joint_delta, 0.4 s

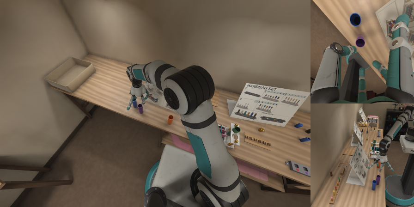R joints -54 39 85 -1 56 145, 418 493 1008, 0 -1 -100, 0 -100 1, 60, tips 0 -38 147, 105 -34 136, 22 31 147, -22 30 147, -111 -36 131. Torso joints 742. Base. Camera 7 216 1676, 52 20 -83, 36 -93 0

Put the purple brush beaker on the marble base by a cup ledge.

R494524487503485504501t500500500i504498497m500500500r500500500l497499497
